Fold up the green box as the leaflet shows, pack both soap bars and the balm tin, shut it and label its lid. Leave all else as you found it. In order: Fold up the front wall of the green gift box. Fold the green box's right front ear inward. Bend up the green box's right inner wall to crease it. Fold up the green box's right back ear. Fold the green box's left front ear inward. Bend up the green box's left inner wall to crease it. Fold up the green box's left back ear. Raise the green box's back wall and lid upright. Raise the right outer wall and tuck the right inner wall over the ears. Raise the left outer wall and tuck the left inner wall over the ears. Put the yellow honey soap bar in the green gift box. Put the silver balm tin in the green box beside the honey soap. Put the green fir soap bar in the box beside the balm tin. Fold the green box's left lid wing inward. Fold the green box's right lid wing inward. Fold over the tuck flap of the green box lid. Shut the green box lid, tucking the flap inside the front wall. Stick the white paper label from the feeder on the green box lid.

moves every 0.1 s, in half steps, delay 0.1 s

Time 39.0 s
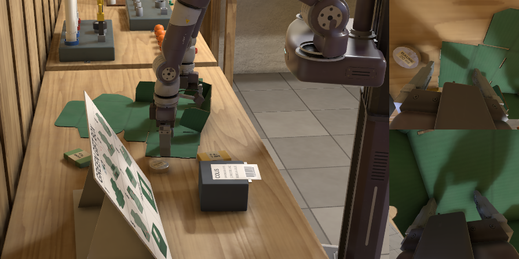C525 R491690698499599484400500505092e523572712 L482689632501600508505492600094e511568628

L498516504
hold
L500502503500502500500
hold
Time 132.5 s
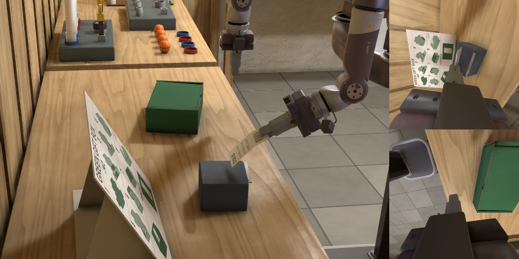C525 R531654689500600500401500489000e568538700 L540651578414551495551586503000e605556591

Re501500502 L473496628e459494580
L470496625500498500500
L472498624
L484496626501500502500
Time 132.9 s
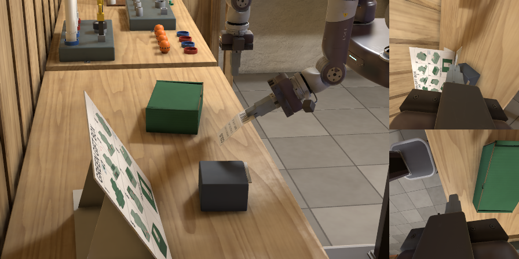C525 R531654689500600500401500489000e568538700 L532651608414551493551586504000e596554615

L498496628501498502500
L513496626
L523496626500500500500
L517498625500498500500
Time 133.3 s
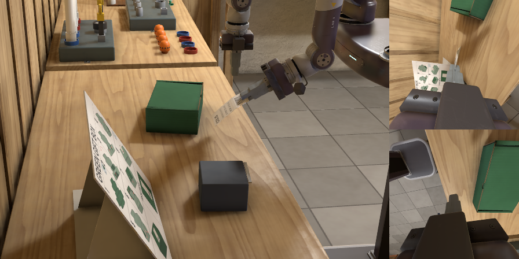C525 R531654690500600500401500489000e568538700 L534650636414550491550586505000e597553636

L503498627
L495498627
L495496620501500502500
L498498574
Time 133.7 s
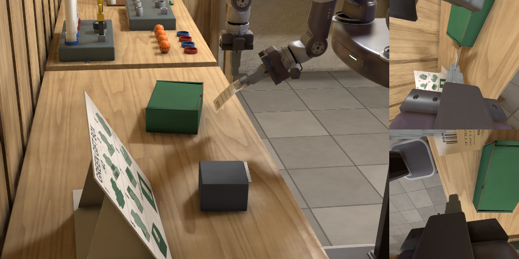C525 R531654690500600500401500488000e568538700 L534650664414550490550587505000e600555655

L501498523500500500500
L500496500
hold
B501500499
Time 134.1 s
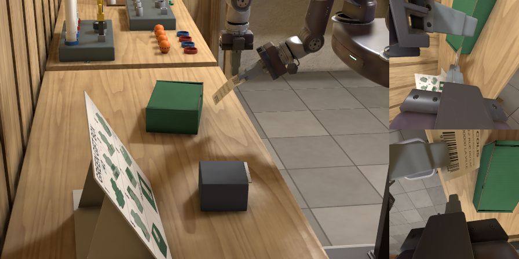C525 R531654690500600500401500488000e568538700 L534650667414550489550587505000e600556657

B508498495
B520495487
B533492477
B544490470
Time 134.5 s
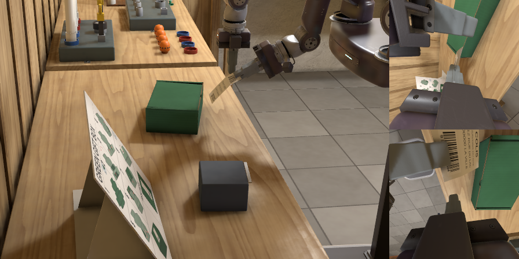C525 R525653695499600500400499492000e561538704 L527649672413549493549587504000e592556659

B551488465
B554487463
B552487465
B545488469
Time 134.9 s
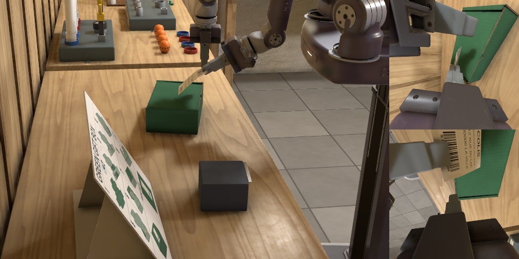C525 R503654711500600500400500503000e542538716 L502650688414550502550586498000e567556669

B535491475
L509496498 B523495484
B510498493
hold
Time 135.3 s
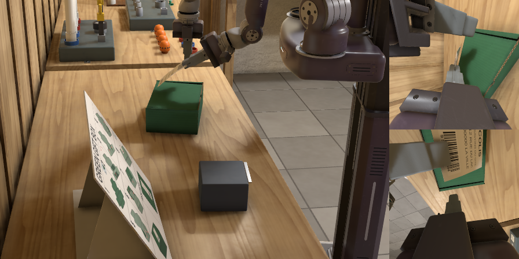C525 R494654721500600500400500509000e534538723 L492650698414550507550586495000e557555674

hold
R502498499
hold
hold
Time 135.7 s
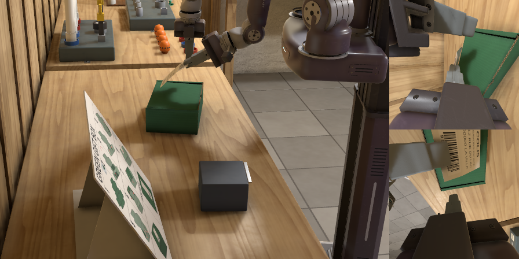C525 R496653720499600500400499508000e534538722 L494650697414550507550587495000e557556674

hold
hold
hold
hold
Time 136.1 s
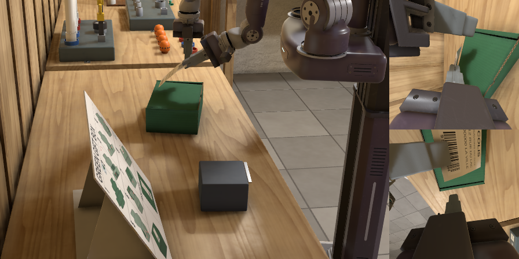C525 R495654720500600500400500508000e534538722 L493650697414550507550587495000e556556674

R482500491490500500500 L506536495
R461504480477500501500 L515570493
R444520463470500501500 L523576494
R435536442468500502500 L530566496502500499500
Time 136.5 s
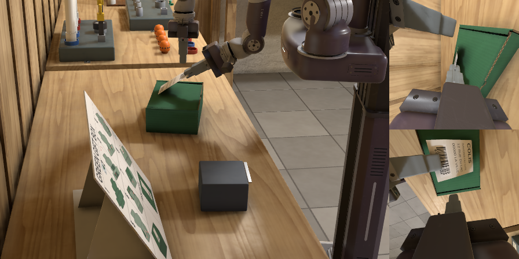C525 R488656715500599486400501508000e529543725 L496662696414550507550587495000e555566678

R438546424468500505500 L525550495
R451548414471500506500 L512532496
R472544427480500504500 L505516496
R490538449
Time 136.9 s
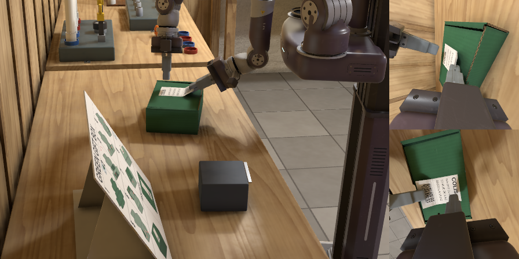C525 R477665701498595468400501508000e522554723 L499670696414550507550587496000e556572681

R500534474
R501530492 L503496500500500500514
R503518497 L503494500
R503512497 L502492499500500500507
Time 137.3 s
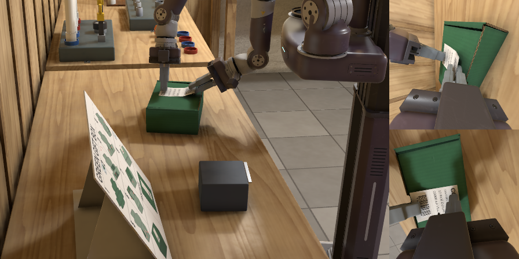C525 R476670696497594466400500508000e520561720 L499670696414550507550587496014e556573681

R503498497 L499492498
R509486498 L499492496
R537484495 L504492471500500497500
R565494494 L510494440499500493500
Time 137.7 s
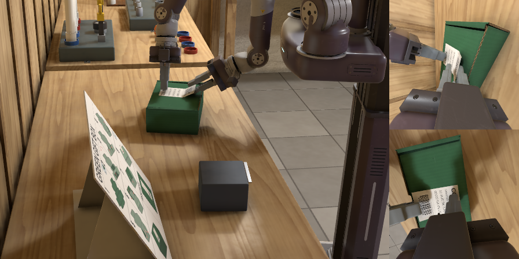C525 R477669696497594466400500508000e520560720 L499668695414551507550586496016e556571680

R552512494 L511494419500500490500
R520524496 L507490407499500486524
R502518499 L496474403497500477500
R500510500e496510498 L487456402498498468539e479410398
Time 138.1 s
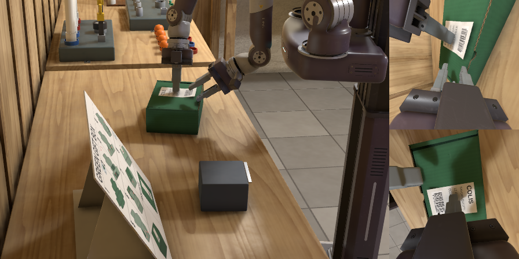C525 R486671695497594466400499508000e523557719 L501666677420559507559581495040e552565671

R500496500 L482444399498498468500
R504484499 L481446404496500473500
R539482497 L490466441
R571494496 L499484480497498497500
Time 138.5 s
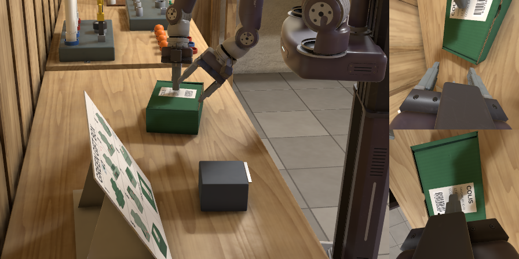C525 R486669695497594466400500508000e523556719 L497656656434575506575566494070e549546648

R556512499
R521526501
R503520500 L497500503500500500500
R499510498502500499500
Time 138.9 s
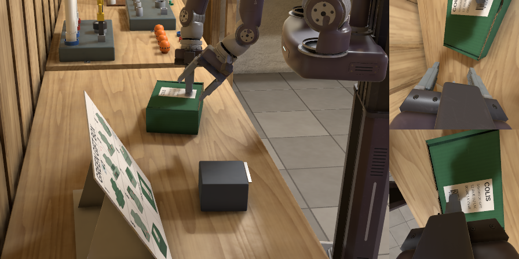C525 R496671694496594465400499508000e527554718 L497655656434575505575566494070e550544646

R499494498
R498474504502500499540
R495438525510500500500
R495414551520500499540
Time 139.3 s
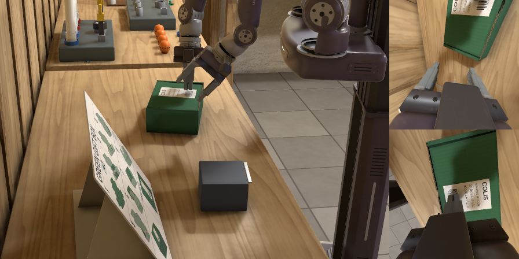C525 R495667695498595468400500508019e527552718 L496655656435575505575566494070e550544647

R496416578527500499536
R496432591527500499500
R499462562517500499500
R499486524
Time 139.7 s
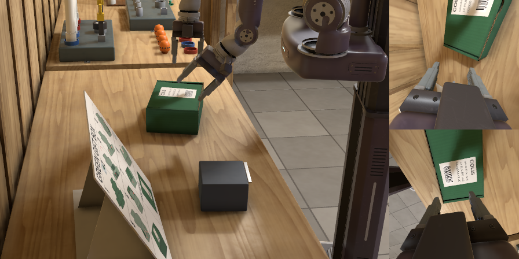C525 R494651712498599484400499508070e534538722 L497655656434575505575566494070e550544647

hold
R503498500502500499500
hold
hold
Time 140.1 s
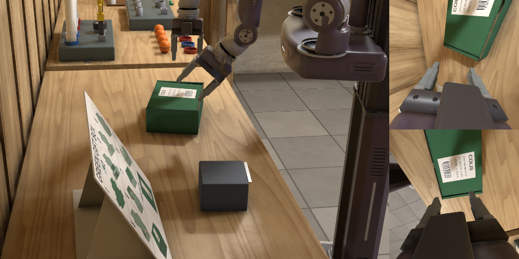C525 R494651713499599486400500508070e535537723 L497655656434575505575566494070e550544647

hold
hold
hold
hold
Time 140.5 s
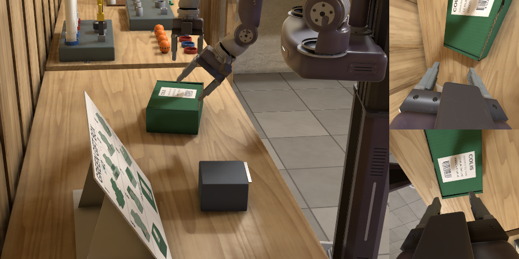C525 R494651713499599486400500508070e534537723 L497655656434575505575566494070e550544647

hold
hold
hold
hold
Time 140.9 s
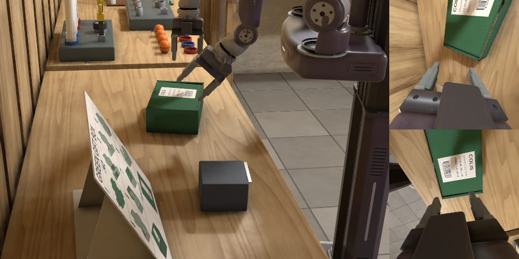C525 R494651713499599486400500508070e534537723 L497655656434575505575566494070e550544647

done
